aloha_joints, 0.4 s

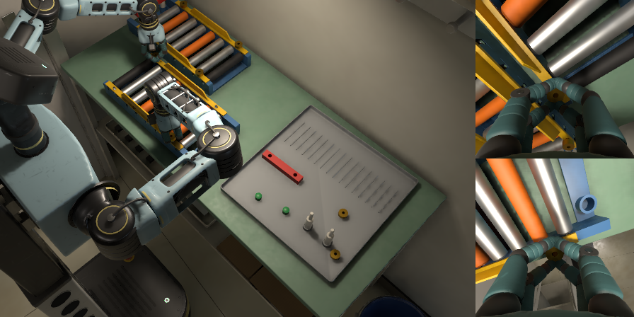R joints 89 6 -105 90 89 -76 -165, 401 55 84, 0 0 -100, -35 -94 0, 0, tips 19 -4 129, 19 2 130, -19 4 130, -19 -2 130. L joints 97 42 -120 63 -73 69 161, 575 346 84, 0 0 -100, -82 58 -1, 0, tips 20 5 130, 19 -2 130, -19 -3 129, -19 3 130. Torso joints 725. Base. Camera -17 -666 1264, 37 38 -85, 72 -69 0
[1.686, 0.736, -2.102, 1.102, -1.273, 1.205, 2.813, 0.00, 0.020, 0.005, 0.130, 0.019, -0.002, 0.130, -0.019, -0.003, 0.129, -0.019, 0.003, 0.130, 1.558, 0.099, -1.825, 1.579, 1.551, -1.318, -2.871, 0.00, 0.019, -0.004, 0.129, 0.019, 0.002, 0.130, -0.019, 0.004, 0.130, -0.019, -0.002, 0.130, 0.725, 0.000, 0.000, 0.000]

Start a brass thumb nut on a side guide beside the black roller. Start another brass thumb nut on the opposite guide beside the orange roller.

[1.685, 0.738, -2.104, 1.105, -1.275, 1.203, 2.813, 0.01, 0.019, -0.004, 0.125, 0.019, 0.012, 0.122, -0.019, 0.010, 0.123, -0.019, -0.011, 0.122, 1.594, 0.112, -1.786, 1.606, 1.583, -1.361, -2.866, 0.00, 0.018, 0.005, 0.125, 0.019, -0.012, 0.122, -0.019, -0.009, 0.122, -0.019, 0.011, 0.123, 0.725, 0.000, 0.000, 0.000]
